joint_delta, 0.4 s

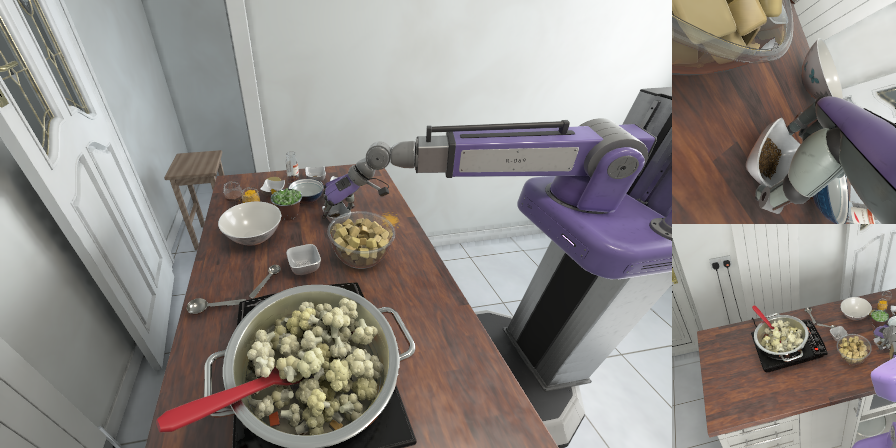R joints 20 84 57 11 -44 -48, 673 -209 940, 9 -33 -94, 96 27 0, 42, tips 16 1 122, 16 83 123, 7 32 74, -8 28 67, -17 30 58. Torso joints 689. Camera 800 614 1522, -12 -79 -60, -99 16 -1

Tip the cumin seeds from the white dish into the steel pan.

R491545496485457522485t501524498i502476498m500500497r500500497l500500500
